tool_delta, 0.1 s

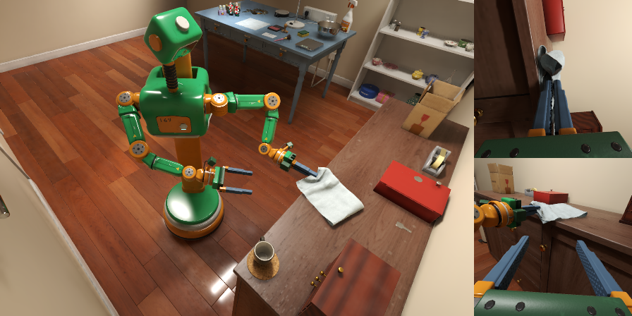R 80 724 563, 99 11 -6, -6 0 -100, 80. L 345 731 614, 83 6 -56, 2 -100 -7, 3. Camera 1554, 3 72 69, 100 -5 0

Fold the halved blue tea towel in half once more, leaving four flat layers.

R500500500 L500502500500500500515
